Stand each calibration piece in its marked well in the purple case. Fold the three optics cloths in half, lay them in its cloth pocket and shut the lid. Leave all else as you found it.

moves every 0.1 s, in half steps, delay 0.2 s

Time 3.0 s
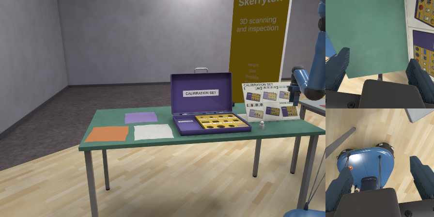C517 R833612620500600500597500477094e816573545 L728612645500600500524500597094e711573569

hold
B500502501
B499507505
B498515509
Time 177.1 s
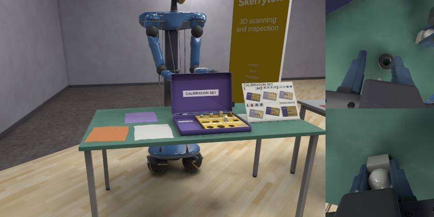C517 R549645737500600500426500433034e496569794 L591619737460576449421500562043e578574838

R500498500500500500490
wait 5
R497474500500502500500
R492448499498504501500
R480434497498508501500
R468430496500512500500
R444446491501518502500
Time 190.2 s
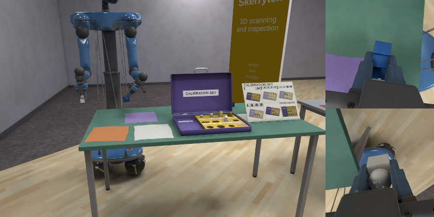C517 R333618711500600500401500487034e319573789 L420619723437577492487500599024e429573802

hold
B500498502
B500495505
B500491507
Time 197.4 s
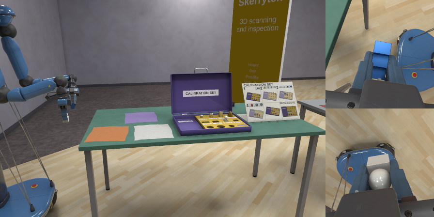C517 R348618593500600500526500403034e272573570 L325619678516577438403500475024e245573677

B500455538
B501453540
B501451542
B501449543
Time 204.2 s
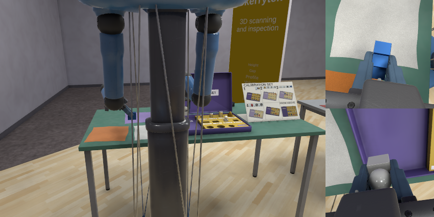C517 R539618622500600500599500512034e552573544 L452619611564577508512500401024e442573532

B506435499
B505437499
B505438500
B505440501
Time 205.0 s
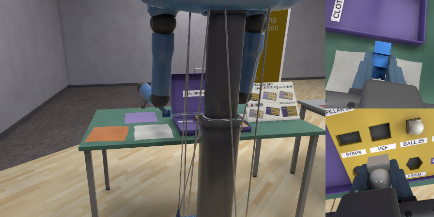C517 R595618634500600500599500512034e608573556 L508619623564577508512500401024e498573543

B504455500
B503458500
B503462500
B503466500
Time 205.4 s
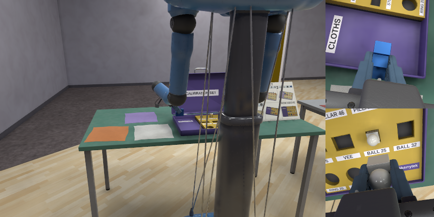C517 R617618638500600500599500512034e629573560 L530619627564577508512500401024e519573548

B502471500
B502475500
B502480500
B501484500
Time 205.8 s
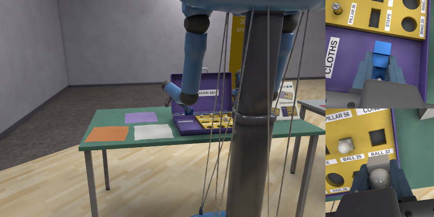C517 R632618641500600500599500512034e644573563 L545619630564577508512500401024e535573551

B501489500
B501494500
hold
hold
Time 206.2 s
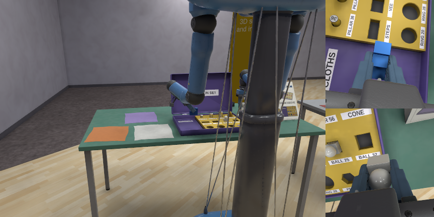C517 R639618643500600500599500512034e652573565 L552619632564577508512500401024e542573552

hold
hold
hold
hold
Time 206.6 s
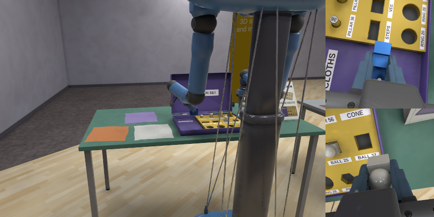C517 R639618643500600500599500512034e652573565 L552619632564577508512500401024e542573552

R496504501 L515504504
R488510504 L531510510
R483514507 L545516515500498500500
R481516508 L553520519
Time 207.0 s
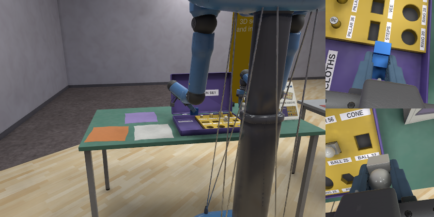C517 R639619643500600500599500512034e652573565 L554619632564577508512500401024e542573552

R481518508 L556520519
R480518510501498502500 L556522519
R479518508 L549528517500498500500
R480518507 L539534514
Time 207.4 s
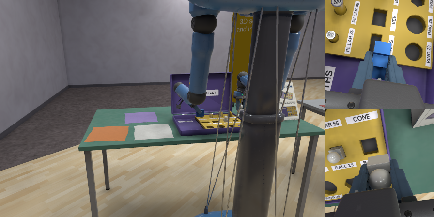C517 R635623645500600500599500512034e651573567 L565624636563577508512500401024e544573554

R485514506 L526532509
R491508504 L515526504
R496502501 L506514501
hold
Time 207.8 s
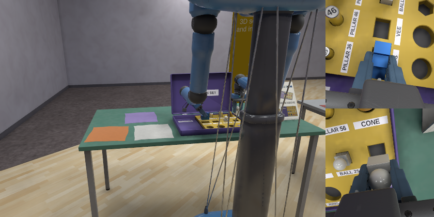C517 R631627647500600500599500513034e650573569 L574631639563577508513500401024e545573556

hold
hold
hold
R499516498
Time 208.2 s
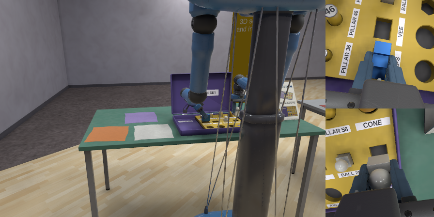C517 R630627647500600500599500513034e650573569 L575633640563577508513500401024e546573557

R497532500
R497536500 L500498500
R500532500499500498500
R500520500
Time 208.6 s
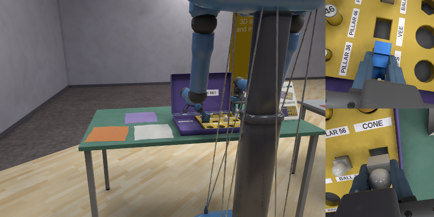C517 R630632647500600500599500513034e650573569 L574633640563577508513500401024e546573557

hold
hold
hold
hold
hold
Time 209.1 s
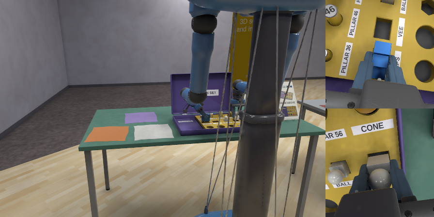C517 R630636647501600500599500513034e650572570 L575633640563577508513500401024e546573557

R500500500
R500504500
R500506500
R500506497501500502500
R500506497
R500506500
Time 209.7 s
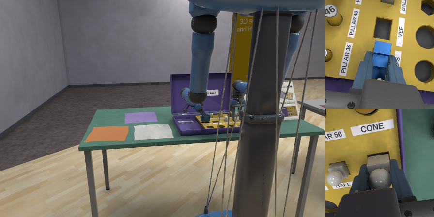C517 R630637647500600500599500513034e650572570 L575633640563577508513500401024e546573557

R500508500
R500508500
R500506500
R500506500
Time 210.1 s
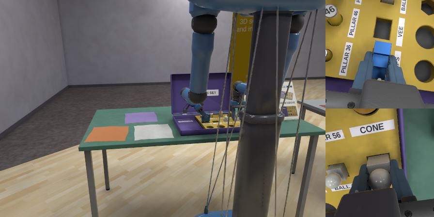C517 R630639647500600500599500513034e650572570 L575633640563577508513500401024e546573557

R499506498
R499506498
R502508499
R502508499
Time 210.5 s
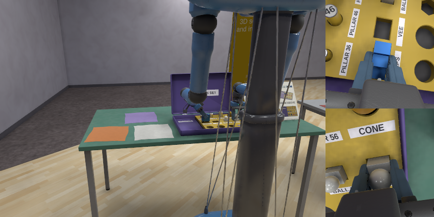C517 R630641647500600500599500513034e650572570 L575633640563577508513500401024e546573557

R500504500
R500498500
hold
hold
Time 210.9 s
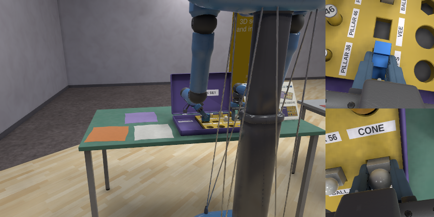C517 R630642647500600500599500513034e650572570 L575633639563577508513500401024e546572557

hold
hold
hold
hold
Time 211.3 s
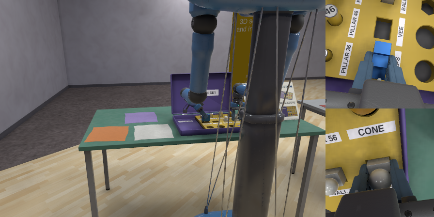C517 R630642647500600500599500513034e650572570 L575633640563577508513500401024e546573557

L500502500
L499504498
L499506498
L500508497
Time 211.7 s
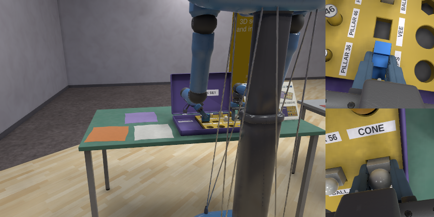C517 R630642647500600500599500513034e650572570 L575633640563577508513500401024e546573557

L502506499
L500506500
L500506500
L500508500
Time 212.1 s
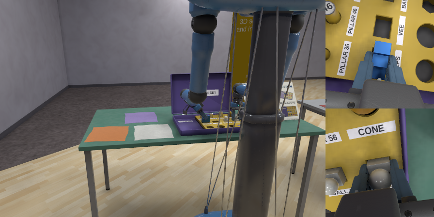C517 R630642647500600500599500513034e650572570 L575635639563577508513500401024e545573557

L500508500
L499506498
L500506500
L500506500
